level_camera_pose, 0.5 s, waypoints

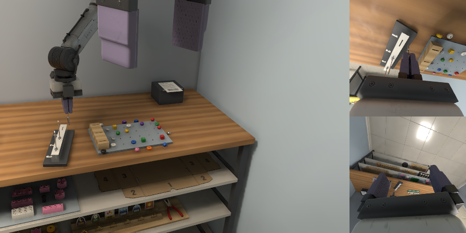R -12 82 342, 0 100 0, -62 0 -78, 94. L -328 500 1043, 3 100 -6, 88 0 47, 2. Base. Camera 610, 3 43 90, 100 -8 0
R497521335500600500438500422094 L418625511503600494588500547002 B500500500

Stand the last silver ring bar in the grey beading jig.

L413626509502600491598500518000
